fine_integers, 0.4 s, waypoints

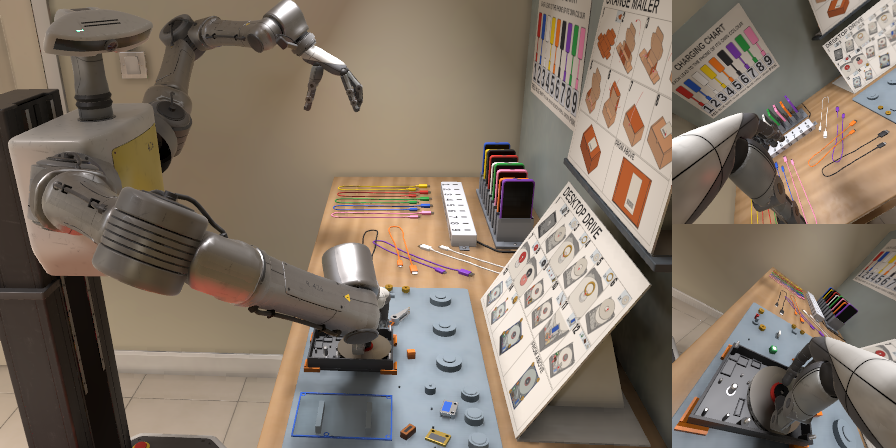R 555 -171 36, 2 5 -100, 25 97 5, 8, tips 17 33 122, 18 68 124, 7 48 68, -11 46 61. L 451 418 335, 0 0 -100, -100 0 0, 104, tips 9 10 133, 25 -112 135, 6 -113 135, -11 -113 131. Base. Camera 604 -1133 662, -9 92 -38, 100 9 -2
55540,-17085,3632,3962,31046,799,843,1686,3334,12199,1814,6777,12356,725,4815,6803,-1071,4554,6064,45070,41848,33537,-22209,22206,-74,10370,877,991,13309,2488,-11246,13484,647,-11255,13531,-1137,-11329,13127,0,0,0

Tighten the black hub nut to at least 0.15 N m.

55672,-16969,3451,-10812,29738,907,1110,1682,3109,12201,1814,6977,12356,724,4818,6796,-1073,4500,6057,45189,41844,33495,-22213,22195,-55,10370,877,989,13310,2492,-11247,13484,647,-11254,13532,-1140,-11330,13127,1,3,4
